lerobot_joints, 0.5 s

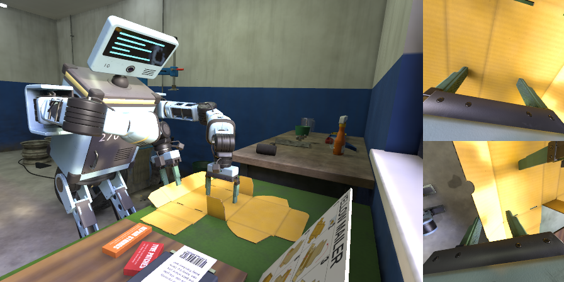R joints 120 15 -104 116 -115 82 14, 440 -10 50, 36 0 -93, 93 1 36, 53. L joints 120 11 -111 63 -78 72 -40, 611 80 15, 0 0 -100, -100 -1 0, 108. Torso joints 382. Base. Camera 1008 -647 375, -52 84 -18, 84 54 5
{"right_j1.pos": 120.2, "right_j2.pos": 14.9, "right_j3.pos": -103.7, "right_j4.pos": 115.8, "right_j5.pos": -115.3, "right_j6.pos": 82.2, "right_j7.pos": 14.2, "right_grip.pos": 49, "left_j1.pos": 120.4, "left_j2.pos": 10.6, "left_j3.pos": -111.5, "left_j4.pos": 62.5, "left_j5.pos": -78.4, "left_j6.pos": 72.2, "left_j7.pos": -39.8, "left_grip.pos": 98, "t1.pos": 381.6, "forward.pos": 0.0, "left.pos": 0.0, "turn_left.pos": 0.0}

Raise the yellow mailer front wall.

{"right_j1.pos": 123.8, "right_j2.pos": 15.1, "right_j3.pos": -102.7, "right_j4.pos": 107.3, "right_j5.pos": -113.4, "right_j6.pos": 79.5, "right_j7.pos": 6.1, "right_grip.pos": 37, "left_j1.pos": 119.2, "left_j2.pos": 10.2, "left_j3.pos": -112.1, "left_j4.pos": 62.0, "left_j5.pos": -78.9, "left_j6.pos": 71.3, "left_j7.pos": -40.1, "left_grip.pos": 99, "t1.pos": 379.4, "forward.pos": 0.1, "left.pos": 0.0, "turn_left.pos": 0.0}
